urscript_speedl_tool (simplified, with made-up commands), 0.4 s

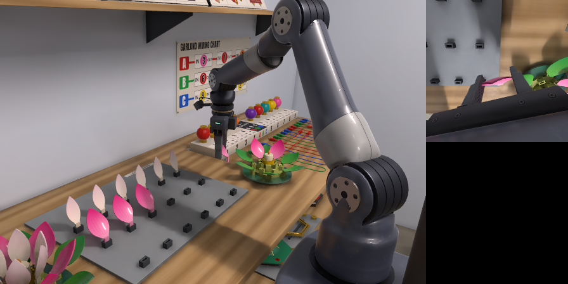R 39 408 1039, 1 100 -1, 25 1 97, 51. Base. Camera 525, 1 34 94, 100 -4 0

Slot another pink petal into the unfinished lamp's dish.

speedl(in_tool([-0.142, 0.197, 0.028, 0.00, 0.02, -0.37]), a=5)
rq_move(148)
set_base([0.000, 0.000, 0.000])
